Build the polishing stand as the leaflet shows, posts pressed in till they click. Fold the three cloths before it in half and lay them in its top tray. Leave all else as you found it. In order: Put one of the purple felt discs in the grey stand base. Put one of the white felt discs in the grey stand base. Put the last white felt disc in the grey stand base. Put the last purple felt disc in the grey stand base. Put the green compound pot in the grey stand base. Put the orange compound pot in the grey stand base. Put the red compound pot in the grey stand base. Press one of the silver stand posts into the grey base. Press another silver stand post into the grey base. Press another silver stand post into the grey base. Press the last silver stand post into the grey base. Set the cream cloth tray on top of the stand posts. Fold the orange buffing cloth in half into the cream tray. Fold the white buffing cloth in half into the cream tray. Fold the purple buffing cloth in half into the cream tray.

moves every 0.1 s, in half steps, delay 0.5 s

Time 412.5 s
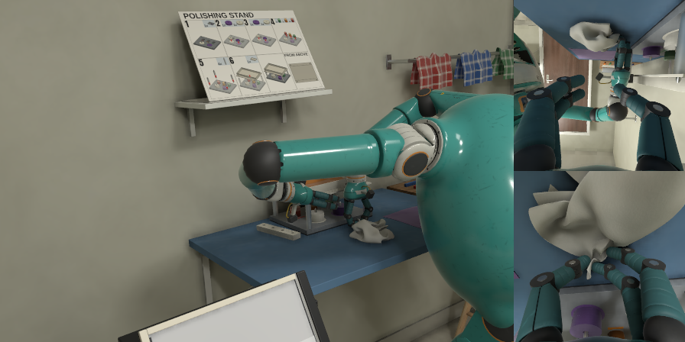C512 R571634645500600500412500452010t500479643i512517644m488495643e635541662 L542601605579537549448500585041t500530646i512471647m488471646e498551508

Ri500497500
Rt500507498
R497502499
R499496498501500502500t500508498
R501486496503500503500
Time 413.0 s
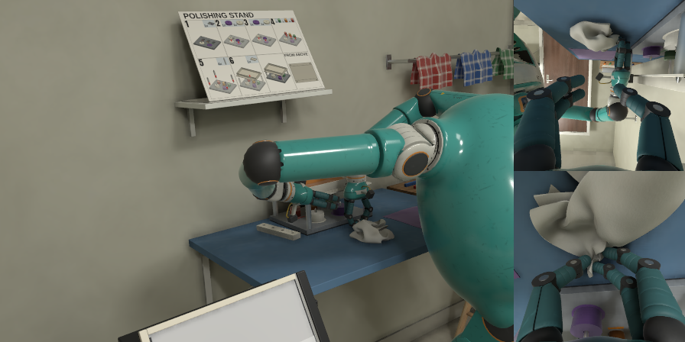C512 R571634645500600500412500452006t500480643i512511644m488495644e635541661 L542601605579537549448500585041t500530646i512471647m488471646e498551508

R502474493506500504500i500498500
R504464492508500506500
R505456490511500507500i500498499
R507452489513500508500
R506452487513500508500t500507497e508450491
R506454487513500506500t500507498e504450488
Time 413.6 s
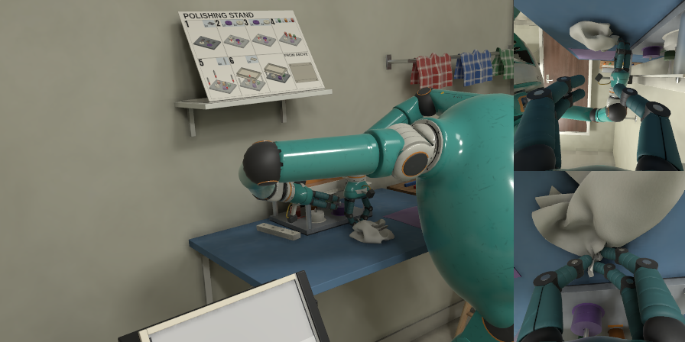C512 R571633645499600502412500452004t500481643i512510644m488496644e635540662 L542601605579537549448500585041t500530646i512471647m488471646e498551508

R506454487513500506500
R507454485513498506500
R507450485513498506500
R507454485513498506500i500499500
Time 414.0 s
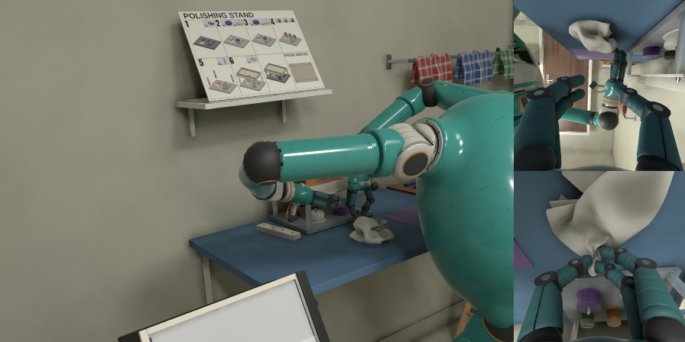C512 R572624643494599509412499452003t500482644i512508643m488496644e637532661 L542600605579537549448500585041t500530646i512471647m488471646e498551508

R507454485513498506500t500507497
R507454485513498506500
R509452484513498506500
R509452484513498506500e508458480
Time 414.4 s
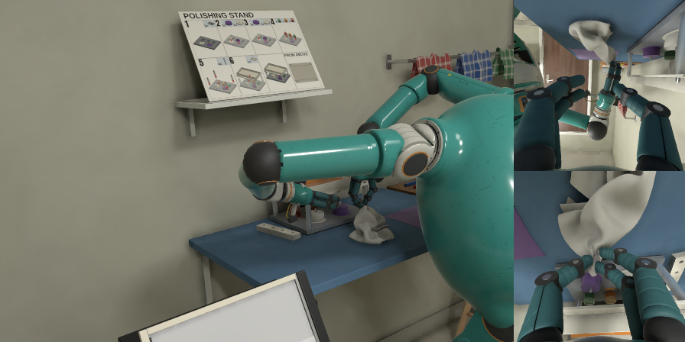C512 R573614640488597519413499451003t500482644i512508643m488496645e638522659 L542601605579537549448500585041t500530646i512471647m488471646e498551508

R507454485513498508500e507456477
R507454485513498508500
R506452485513498506500
R504454488513498506500
